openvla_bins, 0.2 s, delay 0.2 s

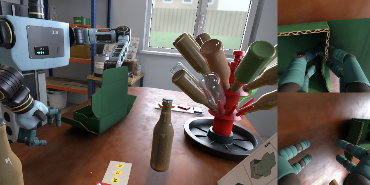R -296 134 600, 16 71 68, 37 -69 63, 52, tips 19 -34 117, 19 34 117, -19 35 117, -19 -35 117. L -125 91 945, 1 97 25, 53 -21 82, 0, tips 20 8 130, 19 -6 130, -19 -7 130, -19 9 130. Base. Camera 1136, 7 -96 -29

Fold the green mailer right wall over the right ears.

141 130 158 125 127 129 119 128 128 128 128 128 128 128 128 128 128 128 128 128 128 128 128 128 128 0 128 128 128 128 128 128 128 128 128 128 128 128 128 128 128
